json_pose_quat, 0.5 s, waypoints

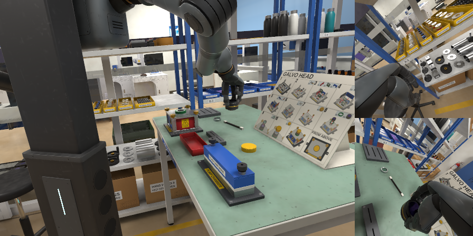R 343 -452 166, 0 0 -100, 89 -45 0, 45, tips 16 15 123, 26 76 124, 6 77 125, -13 42 57. L 300 375 88, 0 -1 -100, -71 -70 1, 12, tips 16 -32 123, 25 -61 124, 6 -61 125, -13 -40 67. Base. Camera -589 -522 377, 91 31 -28, 30 -95 -8
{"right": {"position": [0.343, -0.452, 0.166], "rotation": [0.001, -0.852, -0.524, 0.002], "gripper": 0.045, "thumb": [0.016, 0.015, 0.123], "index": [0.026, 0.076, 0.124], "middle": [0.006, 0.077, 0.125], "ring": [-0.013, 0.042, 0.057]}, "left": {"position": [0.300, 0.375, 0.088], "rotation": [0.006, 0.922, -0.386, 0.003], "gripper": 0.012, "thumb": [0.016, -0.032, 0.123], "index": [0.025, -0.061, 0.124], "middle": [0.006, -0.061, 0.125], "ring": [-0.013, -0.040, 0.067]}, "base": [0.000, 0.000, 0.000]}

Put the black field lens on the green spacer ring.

{"right": {"position": [0.441, -0.417, 0.180], "rotation": [0.002, -0.690, -0.724, 0.003], "gripper": 0.030, "thumb": [0.020, 0.048, 0.115], "index": [0.025, 0.058, 0.121], "middle": [0.006, 0.059, 0.119]}, "left": {"position": [0.301, 0.375, 0.088], "middle": [0.006, -0.061, 0.124]}}
